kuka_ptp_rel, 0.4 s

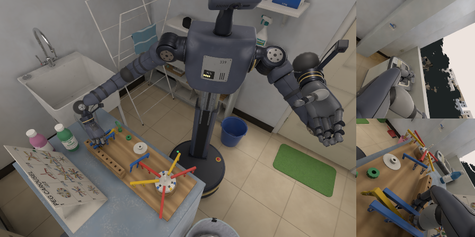R joints -13 48 24 74 88 -78 -102, 373 -551 89, 18 -8 -98, 45 89 1, 7, tips 14 36 125, 24 57 126, 6 58 125, -10 40 64, -21 39 57. L joints 57 41 -12 139 28 -103 145, 516 246 656, 85 -52 4, -50 -80 34, 96, tips 15 12 123, 21 -106 124, 4 -106 125, -13 -107 122, -28 -104 102. Torso joints 918. Base. Camera 876 -25 1003, -64 -12 -76, -20 98 2

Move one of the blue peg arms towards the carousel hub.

R: PTP_REL {A1 -2.68, A2 2.58, A3 3.59, A4 5.57, A5 1.34, A6 -2.84, A7 5.49}
R: GRIP(0.0)
R: SET_thumb({thumb_x 0.9, thumb_y -0.9, thumb_z 0.8})
R: SET_index({index_x -0.8, index_y -1.2, index_z -0.1})
R: SET_ring({ring_x 0.1, ring_y -0.1, ring_z -4.0})
R: SET_little({little_x -0.5, little_y 0.0, little_z -1.7})
